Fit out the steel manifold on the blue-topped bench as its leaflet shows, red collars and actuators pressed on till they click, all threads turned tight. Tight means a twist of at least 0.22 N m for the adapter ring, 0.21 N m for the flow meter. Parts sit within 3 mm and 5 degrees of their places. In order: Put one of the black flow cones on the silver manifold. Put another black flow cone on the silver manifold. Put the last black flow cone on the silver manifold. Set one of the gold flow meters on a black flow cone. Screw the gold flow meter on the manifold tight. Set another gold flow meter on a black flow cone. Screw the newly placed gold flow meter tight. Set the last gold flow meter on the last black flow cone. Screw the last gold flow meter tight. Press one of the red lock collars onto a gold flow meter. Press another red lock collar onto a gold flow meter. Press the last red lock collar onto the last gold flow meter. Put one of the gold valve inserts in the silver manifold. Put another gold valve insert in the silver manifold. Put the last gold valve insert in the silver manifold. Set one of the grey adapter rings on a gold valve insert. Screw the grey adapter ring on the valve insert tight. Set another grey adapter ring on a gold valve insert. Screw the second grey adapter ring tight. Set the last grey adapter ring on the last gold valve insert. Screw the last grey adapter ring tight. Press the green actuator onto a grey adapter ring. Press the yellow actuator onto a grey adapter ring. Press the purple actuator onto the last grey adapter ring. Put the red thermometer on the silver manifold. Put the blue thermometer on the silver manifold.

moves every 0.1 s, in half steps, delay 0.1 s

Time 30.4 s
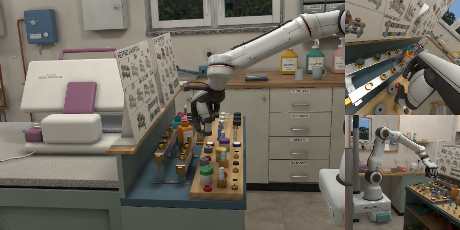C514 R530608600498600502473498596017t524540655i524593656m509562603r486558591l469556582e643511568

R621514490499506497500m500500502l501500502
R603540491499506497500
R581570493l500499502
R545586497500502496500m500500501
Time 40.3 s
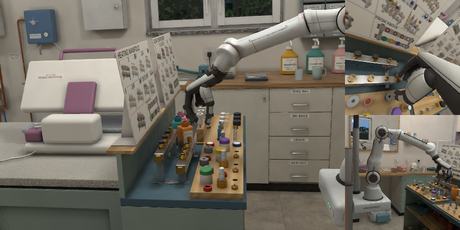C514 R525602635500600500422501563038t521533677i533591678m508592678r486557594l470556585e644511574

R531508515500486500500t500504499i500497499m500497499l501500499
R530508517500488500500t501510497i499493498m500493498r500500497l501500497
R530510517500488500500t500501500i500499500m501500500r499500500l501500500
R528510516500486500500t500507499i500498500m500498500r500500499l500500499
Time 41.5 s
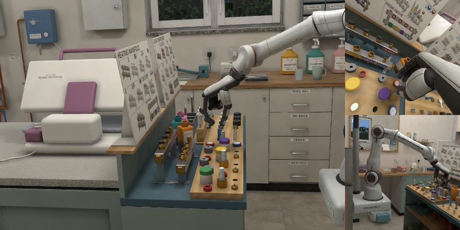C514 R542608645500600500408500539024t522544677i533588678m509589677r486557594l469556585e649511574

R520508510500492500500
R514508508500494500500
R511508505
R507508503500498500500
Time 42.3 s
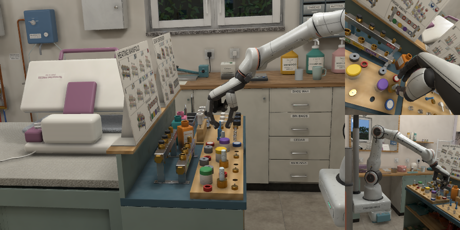C514 R547612648500600500405500530024t521543676i533588678m509589677r486557594l469556585e649511575

R504504502500498500500
hold
hold
R501498498
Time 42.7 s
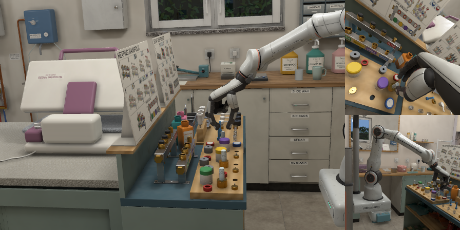C514 R548613648500600500404500529024t521543676i533588678m509589677r486557594l469556585e648511575

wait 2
R501500498
R499500497
R499498497
R501498498
hold
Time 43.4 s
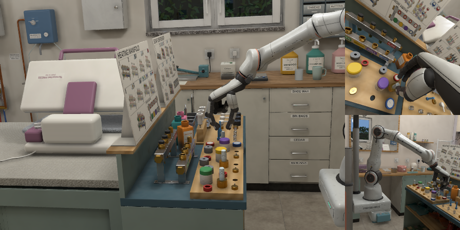C514 R548613648500600500404500529024t521543676i533588678m509589677r486557594l469556585e648511575

hold
R503512499
R503524499
R503528499
R503526499
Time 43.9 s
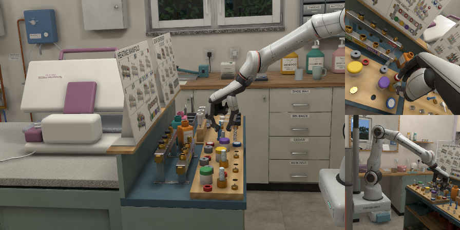C514 R548616648500600500404500528024t521543676i533588678m509589677r486557594l469556585e648511576

R503526499
R502522501
R502514501
hold
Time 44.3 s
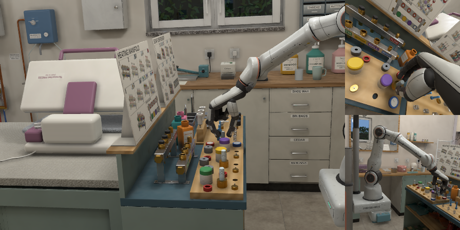C514 R548622648500600500404500528024t521543676i533588678m509589677r486557594l469556585e646511578

R501498498
hold
Rt500502500i500499500m500498500
R500498500500502500500t500508500i500493500m500492500
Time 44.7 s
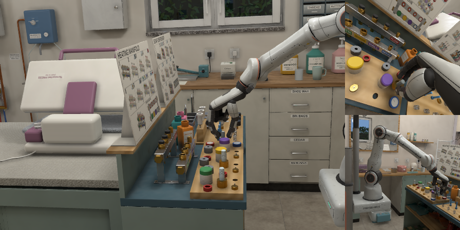C514 R548622648500600500404500529024t521543676i533588678m509589677r486557594l469556585e646511578

Rt500502500i500501500m500499500
R501498498500502500500t500508498i500497499m500497499r500500498l501500498
Rt500502500i500497500m500497500r500501500l501500500
R503500499500502500500i500497501m500496501r500500501
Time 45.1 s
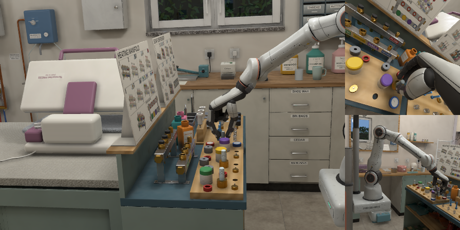C514 R548622648500600500405500530014t522550676i533586677m509585677r486557593l470556584e646511577

Rt500501501i500497501m500496501r500500501
R500498500500502500500t500499500i501500500m500499500
R500498500t500505498i500497499m500497498r500500498l500500498
R500500500500502500500t500507498r500500496l501500496
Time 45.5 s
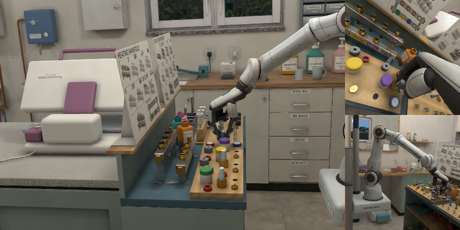C514 R548622648500600500405500531011t522550676i534582678m509582678r486557594l470556585e646511577

Ri499497499r500500496
R501498498500502500500t500506498m500496498r500500496l501501496
Rt500507498i499497499m500495498r500500496l501501496
R502498501500502500500t500508498i499496499m499494498r500500496
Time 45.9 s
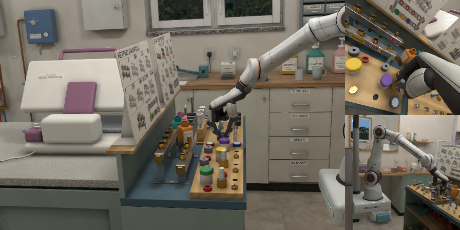C514 R548622648500600499405501533007t522553676i533580677m509582678r486557589l470556580e646511577

R502492501t500510497m499493497r500501496l500501497
R502470501r500501496l500501497
R499446497t500511496i499495498r500501496l500501497
R490426487501504498500m500493497r500501496l500501497
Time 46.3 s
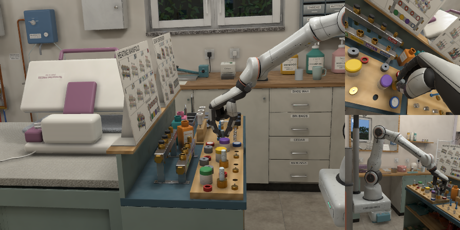C514 R548620648500600499406501533006t522553676i533580677m509581677r486557584l470558576e647511576

R477422473501508498500t500511497
R457438454500514500500t500513496i499494498m500492497r499502498l500501498
R439462438500518500500t500515495m499491496l500501499
R431476428500520500500t500516495i499493498r499502499
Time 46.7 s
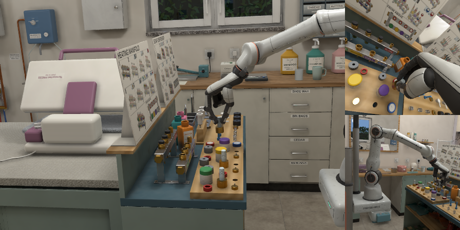C514 R541604641500600500409501541006t522554676i533579677m509581678r486559580l469559573e651510571

R427476426500522500500r500502499
R428478424500522500500
R423476420500522500500t499514495m500491496
R418474416499524502500t499512496i499495498
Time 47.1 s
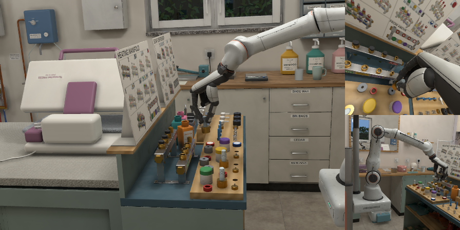C514 R525599624501600500417501555004t522555676i533579677m508581678r486561580l469560572e647511572

R415472412499526502500t499511496m500492497
R415474412499526502500
R415474412500526500500
R418474416500526500500t499511497
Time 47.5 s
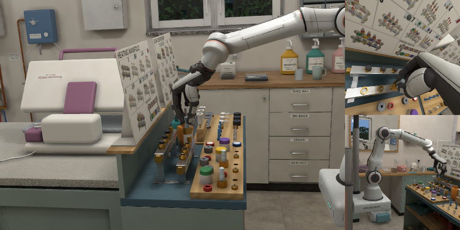C514 R509594607501600500428501569004t522554676i533579677m508581678r486561580l469560572e636512571

R423476420499524502500i499496499
R432480428499520502500t498510497m500493497
R453494452500512500500
R474504474500506500500t498509497i499497498m500494497
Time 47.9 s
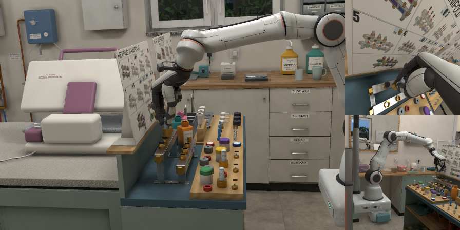C514 R491589590501600501442500582005t522554676i533579677m508581678r486561580l469560572e618518567

R492504492t498508497
R501498498497500501500t498507498i499497499
R504498502t498508497
Rt498511497i499495499m500492497
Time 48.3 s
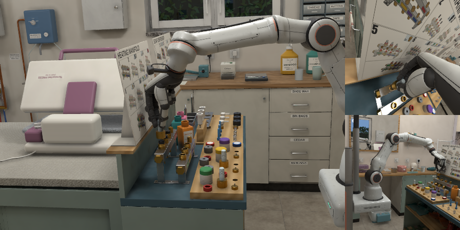C514 R488590586501600500445500583005t522554676i533579677m508581678r486561580l469560572e613521566

Rt498511496i499496498m500493497
Rm500492497
R503496503t498510497i499496499m500493497
Rm500492497
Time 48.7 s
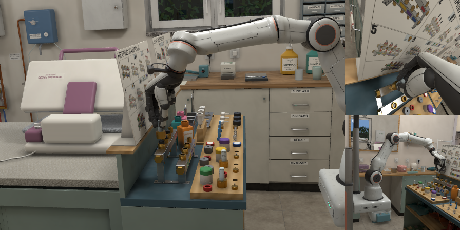C514 R488590586501600500445500583005t522554676i533579677m508581678r486561580l469560572e613521566

Rt498511497i499495499
R504498502t498510496m500493497
Rt498509497i500497498m500494497
Rt498507498i500498499m500495498
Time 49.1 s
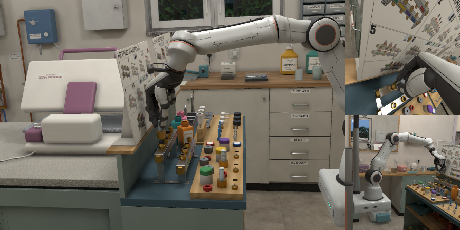C514 R488590586501600500445500583005t521554676i533578677m508581678r486561580l469560572e614520566

R502504501504500502500
R503514499507500503500t498508497m500493497
R503518497505500504500i499497499
R503516499t498507497m500494497
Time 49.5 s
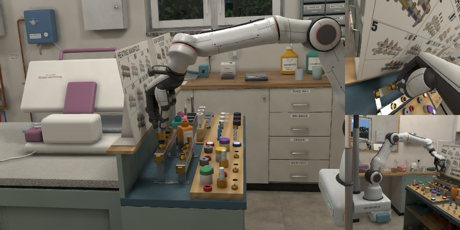C514 R488592586499600503445497583005t521554676i534579677m509581678r486561580l469560572e614520566

R504518502m500493497
R504524502t498506498i499498499m500494497
R502518501t498507498
Rt499508498
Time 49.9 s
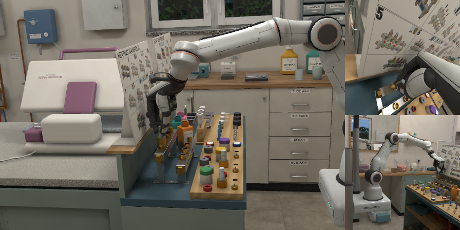C514 R488597586499600503445497583005t521553676i533578677m509581678r486561580l469560572e614520566

Rt499510497i500497499m500493497
Rt499513496i499496499m500492497
R504502502500502500500t499514496i499495499m500491497
R502502505489526500500i499496499
R502502510475560503500t499512496m499492497
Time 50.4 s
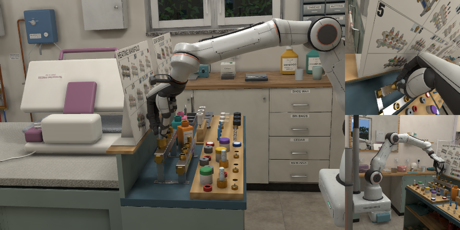C514 R488597586498600502447497585005t521554676i533578677m509581678r486561580l469560572e612521566

R504502510466582508500t500511497i499497499m499493497
R508504508465588511500t500510497i500499499m500494497
R510504506467586517500t501509497i500501500m500494498
R510504502471582518500t501509497m500494498
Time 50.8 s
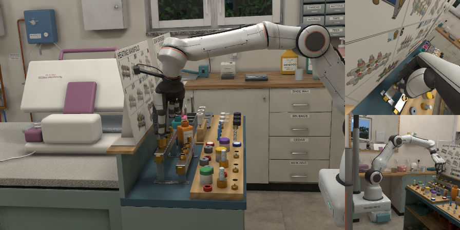C514 R488597587488598485496515599006t519552677i533577677m509582678r486561580l469560572e605526567

R510504498478582517500t503510497
R507504494486584514500t504511497m499492497
R504504491492586508500t505513497i499498500
R502504490497586503500t505513496i499497499
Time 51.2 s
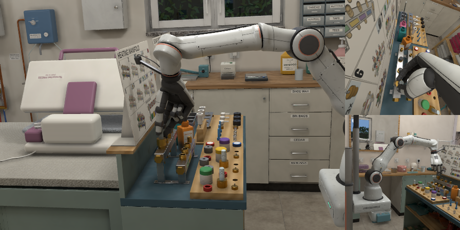C514 R488597587464592486551532580010t518550677i533578677m509584679r486561580l469560572e602528568

R498504490497582501500
R498504490496574500500i500498499
R496504494496550500500
R497504497497522501500t504514496i499497499m500490496
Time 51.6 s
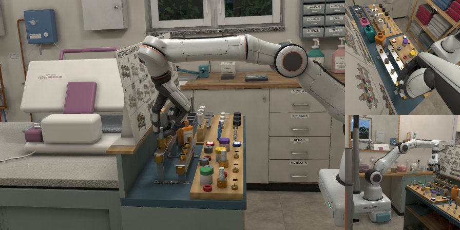C514 R488597587462592511589533532009t519550677i533578677m509584679r486561580l469560572e586544567

Rt504515496m500489496
hold
Rt503514496m499490496
Rt501506498i500498499m500496498
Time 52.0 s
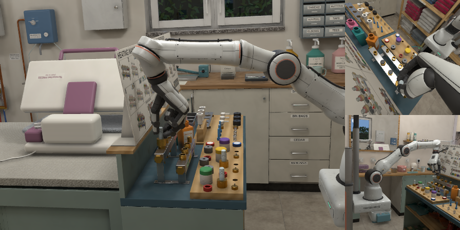C514 R488597587463592513590533527009t519551677i533578677m509584679r486561580l469560572e585544567

R498502499499498502500t500499500i500501500m500501500
R498502499t500499500
R498502499499496502500t500498500i500502500m500502500
R501500503497474501500t500497500i500502500m500502500
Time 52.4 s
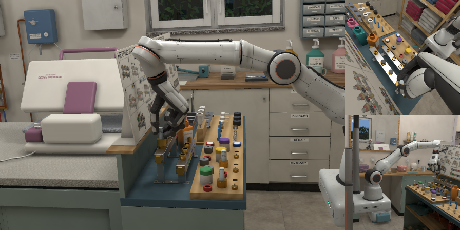C514 R488597587463592512590533528012t519549677i533579677m509586679r486561580l469560572e585544567

R502496505497442501500t500496500i500504500m500504500
R503494508499418502500t501496500i500507501m500504500r500499502l501497504
R503492508499406502500t502498500i500508501r500497509l500498504
R503492508499402502500t502499500i500505501m500502500r500498506l501497508
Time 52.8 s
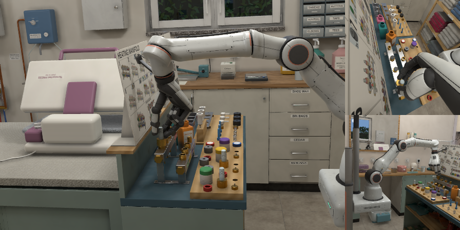C514 R488597586463592488561534572023t520545677i533587678m509590678r486559583l469557575e599530568

R502490510501402503500i500501500m500500499r500499504l500499505
R501492509501408503500t501500500m500498499r500500503
R499494508500416500500l500500502
R497496507502422501500m500499500r500500503l501500502
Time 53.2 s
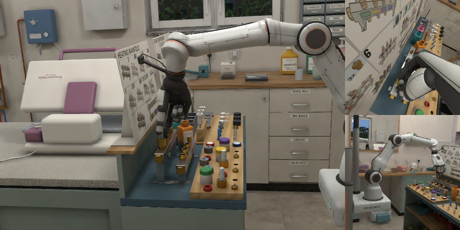C514 R488597587480592466499535594023t521545677i533588678m509589678r486558589l469556581e610523571

R498494506501428503500r500500503l501500502
R498494504499434502500r500500503l501500503
R498496506499438502500r500500503
R498496504498458504500r500499502
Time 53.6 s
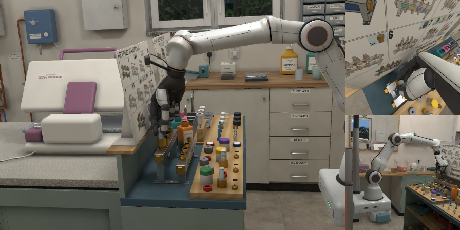C514 R488597587497592460458535584023t521545677i533588678m509588678r486558592l470556584e612522573

R501496503498482504500
R502496501
hold
Rt500501500i500499500m500499500
R502498501500502500500t500505500i500495500m500495500
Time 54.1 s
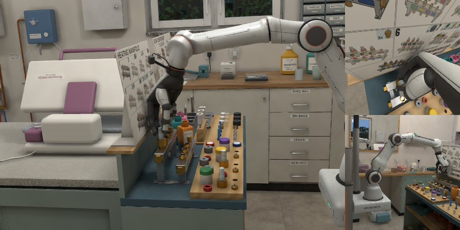C514 R488597587501591460446535577023t521545677i533588678m509588678r486557593l470556584e612522575

hold
R502498501500502500500t500505500i500495500m500495500
R504498502500504500500t500501500i500499500m500499500
R504498500500522500500t501507498i500498499m499497498r500500498l500500498
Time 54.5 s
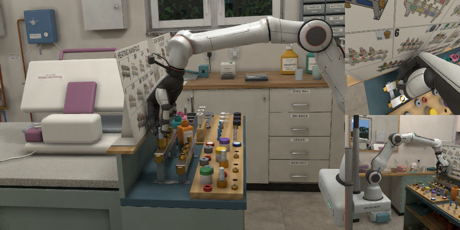C514 R488596587501591460447535577014t521549677i533583678m509585678r486557593l470556584e612522575

R507498499500546500500t501508497i500498499m499497498r500500496l500500496
R508498497500560500500t501510497i499496499m500494498r500500496l501500496
R508498497500566500500t501510497i499496499m500493498r500500496l501501496
R506500496501572498500i499495499r500500496l501501497
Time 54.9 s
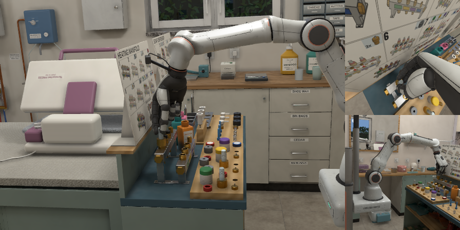C514 R488596587486591462478535591011t520551676i533581677m509585678r486557589l470556581e613521572

R505500493501580498500t503511497m499492497r499501496l500501497
R506500492501588498500t504512497
R504500491499596497500t505513496i499496498m500491496r499502498l500501498
R502500490498598499500t505514496i499495498m500491496r500502498
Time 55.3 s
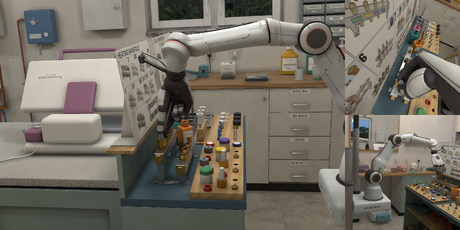C514 R488596587466592479536533587010t519551676i533580678m509584678r486558585l470557577e604526568

R499500491498596499500t505515496i499494498m500490496r500502498l500501498
R499500493498590499500r500501497l500501498
R497500492498582499500t505516495i499493498r500501497l500501498
R497502497497554501500t505515495r500501497l500500498
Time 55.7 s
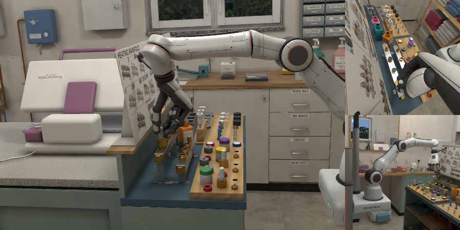C514 R488596586461592504581533548010t520552676i534580678m509585678r486560583l469559575e592537566

R498502499t504513496i498494498m499491496
Rt504512496l501500499
R499500502497500501500i498495498r499501499
Ri499495498
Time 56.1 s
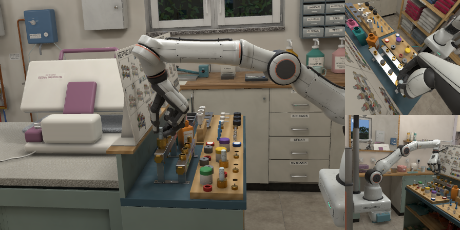C514 R488596586463592513590533527010t520551676i533580678m509584678r486560580l469559573e585545567

hold
Rl500500499
Rt502505498i499498499m500496498l500500499
R500500500499496502500t500499500i499500500m500501500l500500501
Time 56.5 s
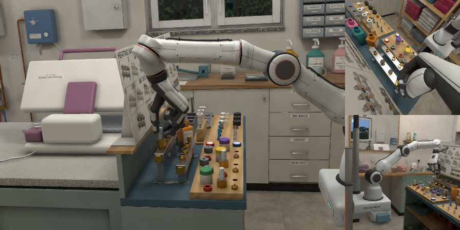C514 R488596586463592512590533527010t520551676i533580677m509584678r485561580l469559572e585545567

R501500503499476502500t500499500i500501500l501500501
R502500505499446502500t500498500i500502500m500502500
R503498508499424502500t500499500l501500500
R502496510500410500500
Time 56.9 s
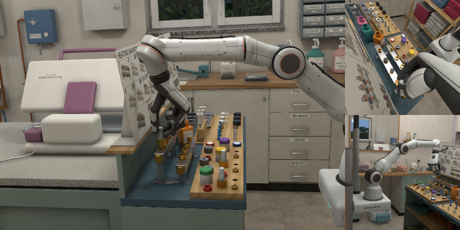C514 R488597586461592501579534551014t520549676i533583678m509586678r485561580l469559573e594534567

R502494512500404500500
R502494512499400502500i500499500
R501494509501404503500
R499496508501412503500i500501500r500499501l500500501
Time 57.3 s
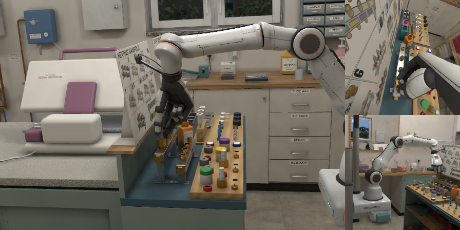C514 R488597587471592473525534590015t520549676i533583678m509587678r485561580l469559573e608524570

R497496507501420503500i500501500m500499500r501499501
R497496507499426502500
R498496506499432502500t501499500r501499503l501499503
R496494505501436503500r500499503l501498503
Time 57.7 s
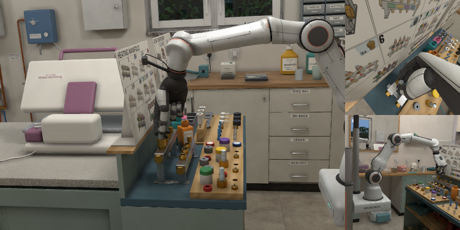C514 R488597587491592461469535588015t520549676i533584678m509586678r486560581l468559574e612522573

R497494503501454503500r499498505l501498504
Ri500501500r499498506l501498504
Rr500499506l501499505
Rr500500503l501499503
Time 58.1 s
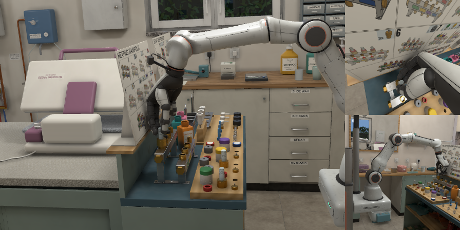C514 R488597587502592460447534577016t521548676i533584678m509586678r486558588l469556579e612522575

Rt501499500r500500505l501499505
Rt500503500i501496500m500495500r500499504
hold
R504498500500518500500i500496500
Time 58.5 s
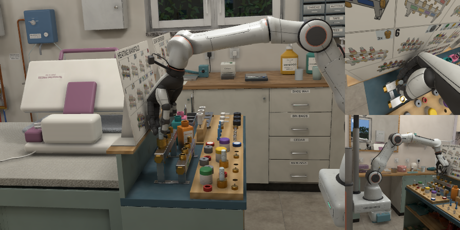C514 R488596587501592460447534577016t521548676i533584678m509585678r486557593l470555584e612522575

R507500499500544500500t501506498i499499499m500497498r500500499l500501499
R510500498500560500500t502517494i498495497m500492495r500501496l500501497
R509500495500566500500t503525491i498491496m499488493r500500496l501501496
R509500495501572498500t503522492m499487494r500500496l501501496
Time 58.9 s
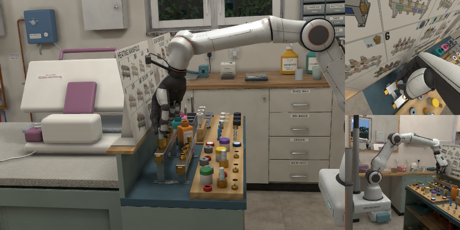C514 R488596587489592461470534589011t520550676i533581677m509585678r486557592l470556583e613521573

R507500494499578497500t504524492i498491497m499485494r500500496l501501496
R507500494499586497500t504524491i498490497m499485494r500500496
R506500492498596499500r500501496l500501497
R504500491498600499500i498491496r500501496l500501497
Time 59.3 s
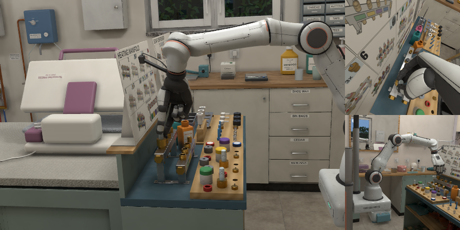C514 R488596587467592478534533588009t520551676i533580677m508584678r486557586l470557578e605526568

R502500490498598499500t504522492i499492497m500487494r500501496l500501497
R501500492496592498500t504521492i499493497m500488494r500501496l500501497
R499500493496584500500t504520493l500501497
R500500496497560501500r499502498
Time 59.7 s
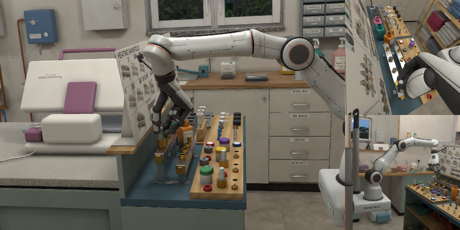C514 R488596586461592506584533544009t520551675i534579677m508584678r486559582l469558574e589540566

R501500498497526501500t504519494i498494498m500488495r499502498
hold
R501500503
Rt503519493m499490495r500501499
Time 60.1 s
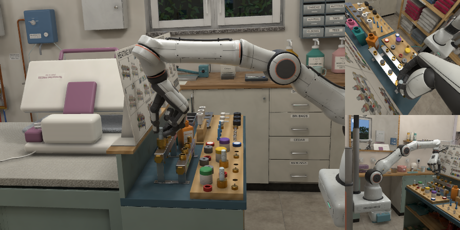C514 R488596586463592512590533527010t521551676i533580677m509583678r486560580l469559572e585544567

Rt501509497i499497499m500495498
Rt501500500i500501500m500501500r500499500
R501500503499478502500t500499500r500499500
R501500507499444502500t500499500i500501500m500502500
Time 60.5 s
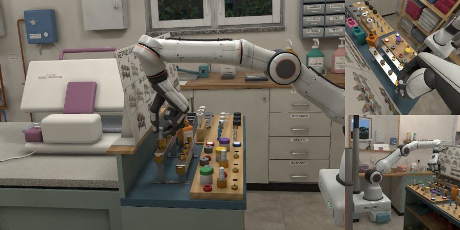C514 R488597586462592509588533533012t521550676i533581677m509584678r486560580l469559572e587542567

R502498510499420502500m500501500
R502496510499408502500
R502494510502404501500
R500494511501400503500
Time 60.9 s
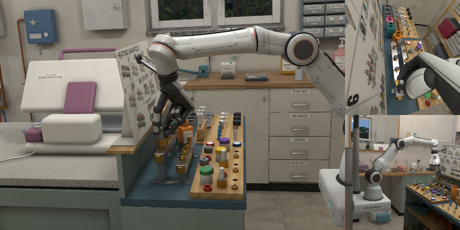C514 R488597586463592486556534576014t521549676i533582677m509586678r486560580l469559572e599531568

R499494508499406502500
R497494507501414503500
R498496506501422503500
R498496506501428503500
